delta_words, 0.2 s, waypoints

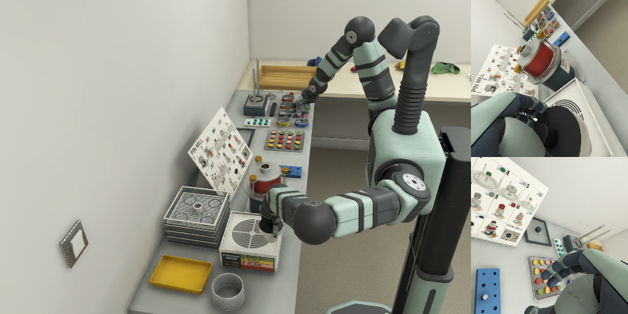R 222 790 1475, 1 100 -1, -48 1 88, 35, tips 13 16 104, 20 63 105, 5 63 105, -8 34 56. L 73 906 963, 0 100 0, 13 -1 -99, 71, tips 13 2 104, 18 -81 105, 3 -82 105, -11 -78 102. Base. Camera 1118, -3 55 84, 100 5 0

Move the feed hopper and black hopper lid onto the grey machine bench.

R right 0 open 1t500500500i500500500m500500500r500500500 L left 1 down 21 near 44 tipaway 0 close 15t500482501i499511501m500505500r500503500 B500500500
